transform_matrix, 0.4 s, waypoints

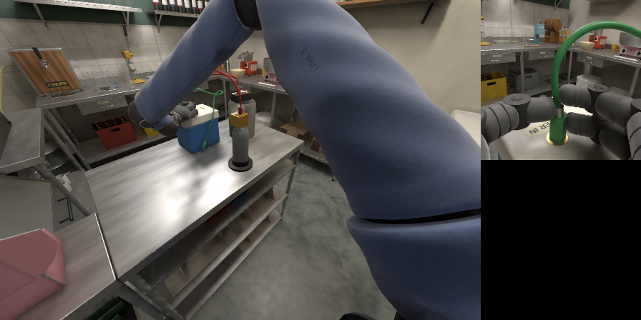R 983 100 1074, 99 -13 -7, -13 -99 1, 4, tips 0 -16 157, 15 6 159, -15 15 159. Base. Camera 140 -19 1343, 78 -16 -60, -20 -98 0
matrix: 0.070 -0.127 0.989 0.983 0.000 -0.992 -0.128 0.100 0.998 0.009 -0.070 1.074; gripper: 0.004; thumb: 0.000 -0.016 0.157; index: 0.015 0.006 0.159; middle: -0.015 0.015 0.159
base: 0.000 0.000 0.000

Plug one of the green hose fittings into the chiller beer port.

matrix: 0.072 -0.124 0.990 0.982 0.007 -0.992 -0.125 0.100 0.997 0.016 -0.071 1.073; gripper: 0.025; thumb: 0.000 -0.028 0.158; index: 0.015 0.025 0.159; middle: -0.015 0.027 0.159
base: 0.000 0.000 0.001
